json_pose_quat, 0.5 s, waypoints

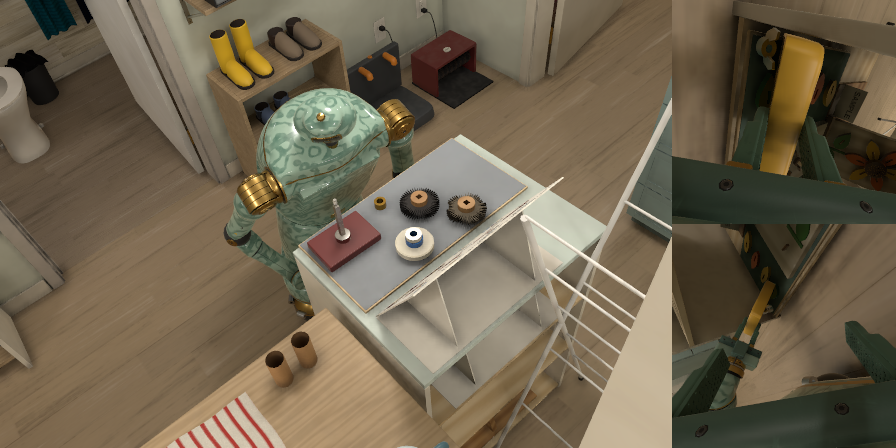R 272 -68 267, 47 64 -60, -25 -55 -79, 110. L 385 251 155, 67 6 -74, 73 8 67, 29. Base. Camera 1426 -504 2113, -61 24 -76, 52 84 -15
{"right": {"position": [0.272, -0.068, 0.267], "rotation": [0.415, -0.866, 0.225, -0.166], "gripper": 0.110}, "left": {"position": [0.385, 0.251, 0.155], "rotation": [0.246, 0.623, 0.694, 0.265], "gripper": 0.029}, "base": [0.000, 0.000, 0.000]}

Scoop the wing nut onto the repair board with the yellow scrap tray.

{"left": {"position": [0.387, 0.251, 0.155], "rotation": [0.237, 0.611, 0.706, 0.268], "gripper": 0.019}}
